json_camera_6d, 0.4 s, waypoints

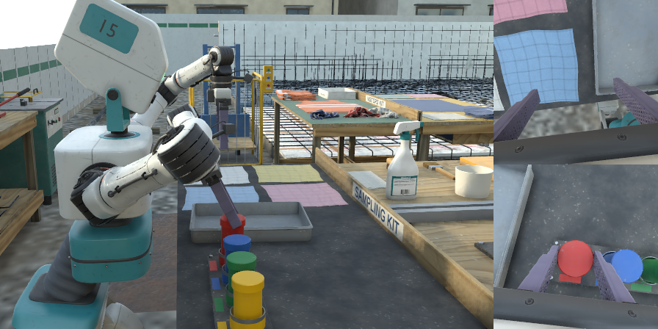R -31 125 1252, 43 86 27, 12 24 -96, 59. L -77 -75 1652, 0 97 24, 12 24 -96, 128. Base. Camera 558, 0 -97 -24
{"right": {"position": [-0.031, 0.125, 1.252], "rotation": [0.896, -0.443, 0.006, 0.123, 0.237, -0.964], "gripper": 0.059}, "left": {"position": [-0.077, -0.075, 1.652], "rotation": [0.993, -0.027, 0.116, 0.119, 0.241, -0.963], "gripper": 0.128}, "base": [0.000, 0.000, 0.000]}

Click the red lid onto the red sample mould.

{"right": {"position": [-0.031, 0.132, 1.253], "rotation": [0.900, -0.437, 0.009, 0.123, 0.235, -0.964], "gripper": 0.052}, "left": {"position": [-0.077, -0.075, 1.653], "rotation": [0.993, -0.027, 0.116, 0.120, 0.241, -0.963], "gripper": 0.128}, "base": [0.000, 0.000, 0.000]}
